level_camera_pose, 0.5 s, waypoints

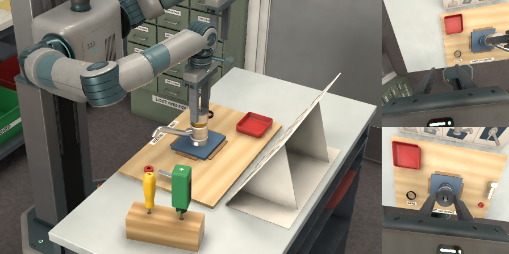R 39 1024 1630, 0 100 0, -50 0 -87, 54. L 103 897 1872, 0 100 0, -50 0 -87, 63. Camera 1150, 1 55 83, 100 -1 0
R510756658500600500450500413054 L526724718500600500450500413063

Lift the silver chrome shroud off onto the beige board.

R506741650500600500450500413044
